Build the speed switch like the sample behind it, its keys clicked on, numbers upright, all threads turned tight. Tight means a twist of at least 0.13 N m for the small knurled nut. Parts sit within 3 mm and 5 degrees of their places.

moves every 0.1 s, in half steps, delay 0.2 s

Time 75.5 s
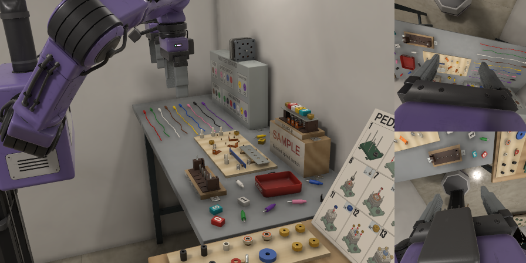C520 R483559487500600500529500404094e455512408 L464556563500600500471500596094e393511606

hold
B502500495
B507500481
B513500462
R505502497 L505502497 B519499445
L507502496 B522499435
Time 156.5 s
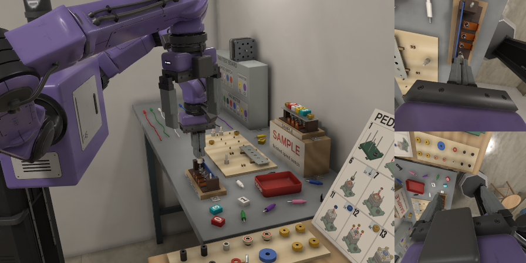C520 R494559432501600500423500436094e432520377 L493616518500600500404500471006e466531592

L499504502
L499508502
L499512502
L499514502
L500520500
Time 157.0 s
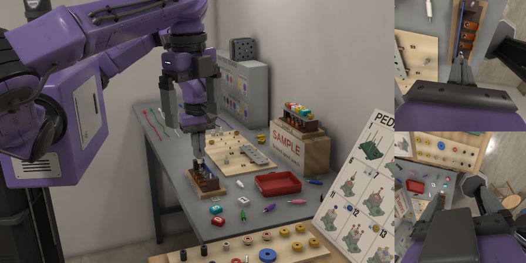C520 R494559432501600500423500436094e432520377 L493616518500600500404500471006e466532592

L500524500
L500520500
hold
hold
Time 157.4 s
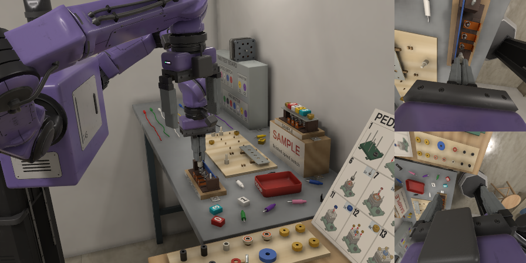C520 R493559432501600500423500436094e432520377 L493620518500600500404500471006e467533591

hold
L499502502500500500511
hold
hold
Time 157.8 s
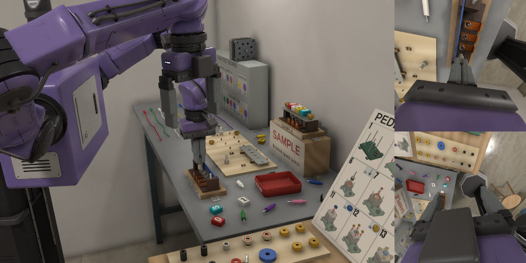C520 R493559432501600500423500436094e432520377 L493621518500600500404500471006e467533591

hold
L500490500
L501474498
L512458509
L532450527
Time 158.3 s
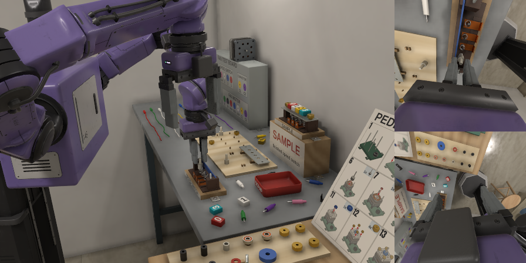C520 R494559432501600500423500436094e432520377 L493621518500600500404500471017e467533591

L553456550
L571472565
L579494574
L579512574
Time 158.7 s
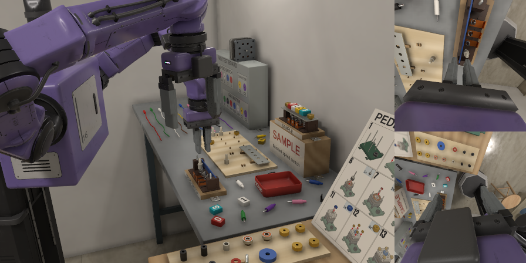C520 R493559432501600500423500436094e432520377 L497613522500600500404500471017e464531594

L566526562
L547536542
L525534523
L510522509
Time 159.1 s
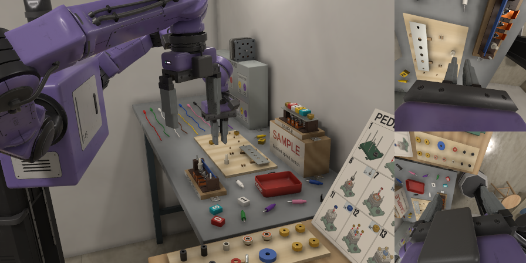C520 R494559432501600500423500436094e432520377 L510614534499600500404499471017e462533598

hold
L500502500
hold
hold
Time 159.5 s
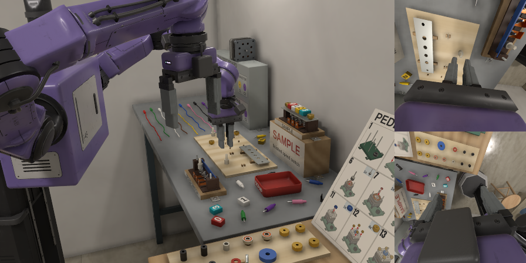C520 R494559432501600500423500436094e432520377 L513618537500600500404500471017e463535598

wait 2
L500520500500500500503
L499538498
L498550499
L501544498
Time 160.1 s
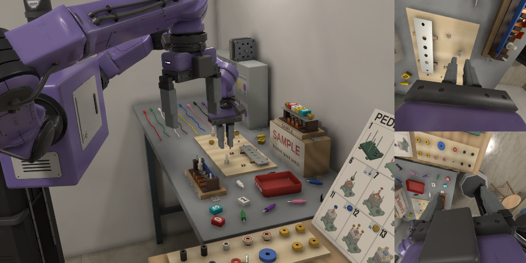C520 R494559432501600500423500436094e432520377 L513619537500600500404500471020e463535598

L500528500
hold
hold
L500500500
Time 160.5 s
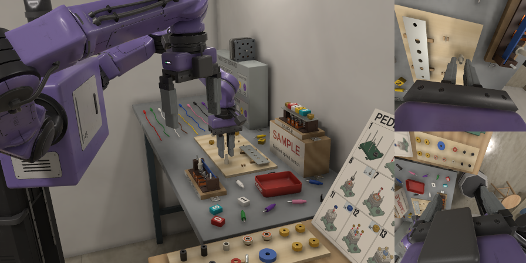C520 R494559432501600500423500436094e432520377 L513627537500600500404500471020e465539597

hold
L500500500500500500480
hold
hold
hold
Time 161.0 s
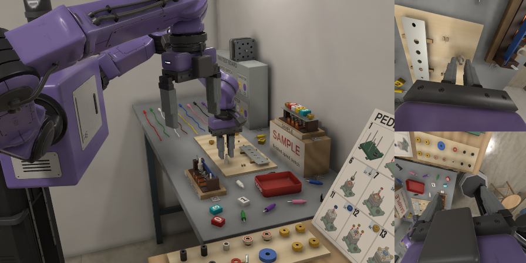C520 R494559432501600500423500436094e432520377 L513627537500600500404500471018e465539597

L500498500
L500486500
L500468500
L495436495
L488412484
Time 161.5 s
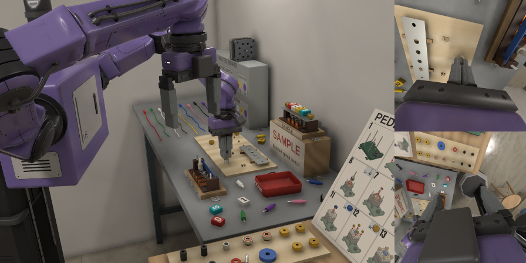C520 R494559432501600500423500436094e432520377 L513627537500600500404500471006e465539597

L469404461
L450416439
L436446416
L428476406
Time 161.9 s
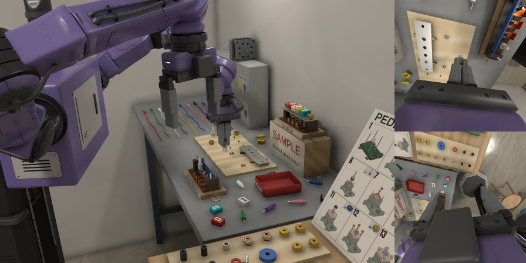C520 R494559432501600500423500436094e432520377 L512614535500600500404500471007e462533598

L428510406
L434534416
L455548444
L478550473
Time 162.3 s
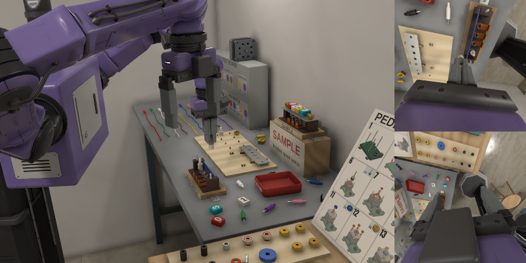C520 R493559432501600500423500436094e432520377 L502607521500600501404500471007e464528591

L495536495
L500520500
hold
hold
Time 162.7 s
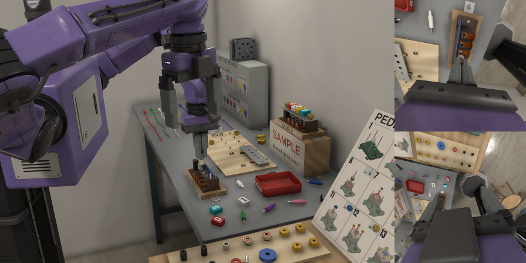C520 R494559432501600500423500436094e432520377 L494615512500600500404500471007e468531586

hold
hold
hold
hold
